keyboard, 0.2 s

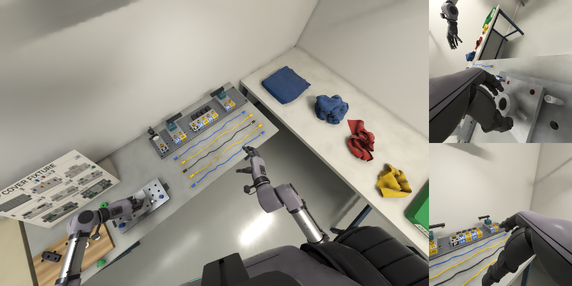R 133 675 176, -48 75 45, 32 -33 89, 96, tips 15 -12 123, 26 105 124, 5 106 125, -16 106 122, -40 102 103. L -430 829 -27, -4 94 34, -99 1 -14, 58, tips 15 -10 124, 24 -83 125, 5 -84 125, -11 -40 66, -27 -37 60. Base. Camera 1765, 0 93 36, 100 0 0

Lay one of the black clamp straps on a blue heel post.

L> r29
